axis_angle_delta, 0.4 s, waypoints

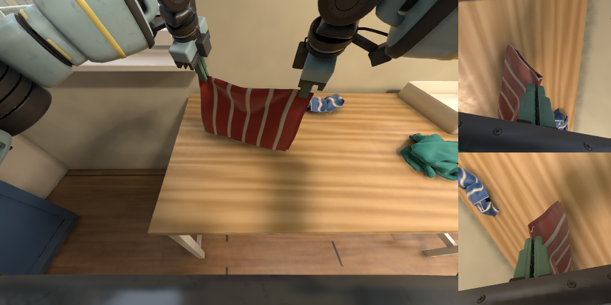R 576 -190 1054, 38 -16 -91, -85 34 -42, 2. L 682 76 1049, 38 -16 -91, 85 -34 41, 2. Base. Head 0 50. Camera 210 0 1248, 64 0 -77, 0 -100 0

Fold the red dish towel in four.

right position: -0.1 -1.6 0.0; rotation: -0.16 -0.50 -0.85 7.6; gripper: 0.0
left position: 3.2 -2.8 0.1; rotation: -0.15 -0.45 -0.88 8.0; gripper: 0.0
base: 0.0 0.0 0.0
